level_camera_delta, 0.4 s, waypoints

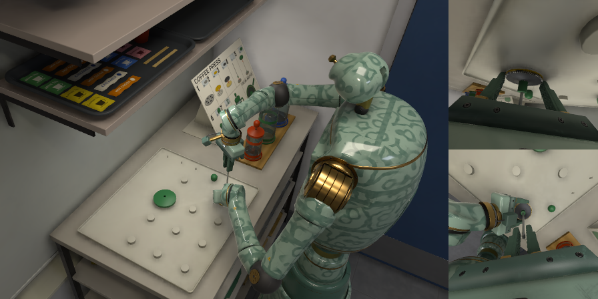R 76 980 1019, 0 100 1, -51 -1 86, 13. L 80 1142 1020, -7 76 65, -100 -1 -9, 72. Base. Camera 1165, 4 66 75, 100 -6 0

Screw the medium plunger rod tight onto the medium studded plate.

R499501500500408500500 L500500500500500500497 B500500500
